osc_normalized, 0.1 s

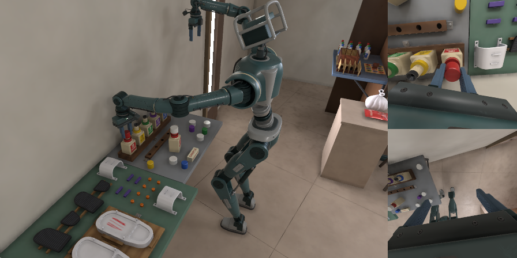R 505 -237 463, 0 0 -100, 0 -100 0, 110. L 561 490 145, 0 0 -100, 28 96 0, 33. Base. Camera -225 1368 985, 34 -74 -58, -91 -42 1

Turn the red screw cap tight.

[0.000, 0.000, 0.000, 0.000, 0.000, 0.000, -1.00, 0.006, 0.004, -0.001, 0.000, 0.000, -0.346, 0.99, 0.000, 0.000, 0.000]
